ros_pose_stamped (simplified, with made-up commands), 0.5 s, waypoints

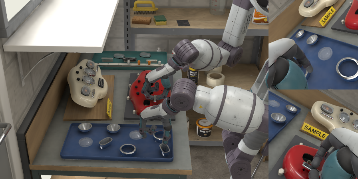R 459 89 59, 6 8 -99, 100 -3 5, 0, tips 26 44 133, 28 71 135, 9 56 79. L 457 385 68, -1 0 -100, -90 43 1, 41, tips 22 -16 153, 21 -100 155, 8 -54 93. Base. Camera 451 1592 925, 6 -88 -48, -100 -6 -1
right_pose: {position: {x: 0.4590, y: 0.0892, z: 0.0594}, orientation: {x: -0.717, y: -0.695, z: -0.050, w: 0.011}}
right_gripper: {position: 0.0000}
right_thumb: {thumb_x: 0.0255, thumb_y: 0.0436, thumb_z: 0.1333}
right_index: {index_x: 0.0280, index_y: 0.0705, index_z: 0.1354}
right_middle: {middle_x: 0.0088, middle_y: 0.0555, middle_z: 0.0786}
left_pose: {position: {x: 0.4572, y: 0.3854, z: 0.0683}, orientation: {x: 0.535, y: -0.845, z: -0.003, w: 0.002}}
left_gripper: {position: 0.0412}
left_thumb: {thumb_x: 0.0215, thumb_y: -0.0155, thumb_z: 0.1535}
left_index: {index_x: 0.0215, index_y: -0.1000, index_z: 0.1547}
left_middle: {middle_x: 0.0084, middle_y: -0.0542, middle_z: 0.0934}
base: {forward: 0.0000, left: 0.0000, turn_left: 0.000}

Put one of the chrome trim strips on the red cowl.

right_pose: {position: {x: 0.4584, y: 0.0899, z: 0.0520}, orientation: {x: -0.717, y: -0.695, z: -0.049, w: 0.012}}
right_gripper: {position: 0.0004}
right_thumb: {thumb_x: 0.0272, thumb_y: 0.0517, thumb_z: 0.1300}
right_index: {index_x: 0.0291, index_y: 0.0627, index_z: 0.1313}
right_middle: {middle_x: 0.0088, middle_y: 0.0556, middle_z: 0.0786}
left_pose: {position: {x: 0.4566, y: 0.3860, z: 0.0684}, orientation: {x: 0.535, y: -0.845, z: -0.002, w: -0.001}}
left_gripper: {position: 0.0425}
left_thumb: {thumb_x: 0.0217, thumb_y: -0.0152, thumb_z: 0.1535}
left_index: {index_x: 0.0214, index_y: -0.1001, index_z: 0.1547}
left_middle: {middle_x: 0.0084, middle_y: -0.0542, middle_z: 0.0943}
base: {forward: 0.0001, left: 0.0004, turn_left: 0.000}
